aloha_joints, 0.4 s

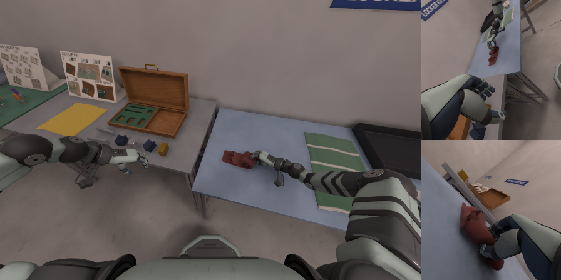R joints 83 52 31 81 -48 -16 -91, 531 -231 821, 38 45 -81, 52 62 59, 16, tips 13 23 104, 18 54 106, 4 51 106, -11 51 102. L joints 166 80 21 126 51 -22 -99, 383 272 997, 0 -1 -100, -50 86 -1, 42, tips 13 -12 104, 18 -67 105, 3 -67 106, -11 -67 102. Torso joints 739. Base. Head 0 50. Camera 130 0 1468, 64 0 -77, 0 -100 0
[2.891, 1.393, 0.367, 2.201, 0.896, -0.384, -1.726, 0.52, 0.013, -0.012, 0.104, 0.018, -0.067, 0.105, 0.003, -0.067, 0.106, -0.011, -0.067, 0.102, 1.457, 0.901, 0.533, 1.415, -0.844, -0.280, -1.581, 0.20, 0.013, 0.023, 0.104, 0.018, 0.054, 0.106, 0.004, 0.051, 0.106, -0.011, 0.051, 0.102, 0.739, 0.000, 0.000, 0.000, 0.000, 0.872]

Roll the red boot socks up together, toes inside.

[2.888, 1.390, 0.368, 2.199, 0.893, -0.385, -1.725, 0.52, 0.012, -0.012, 0.104, 0.018, -0.067, 0.105, 0.003, -0.067, 0.105, -0.011, -0.067, 0.102, 1.444, 0.894, 0.538, 1.403, -0.848, -0.279, -1.577, 0.00, 0.013, 0.027, 0.105, 0.018, 0.044, 0.106, 0.004, 0.042, 0.105, -0.011, 0.043, 0.102, 0.739, 0.000, 0.000, 0.000, 0.000, 0.871]
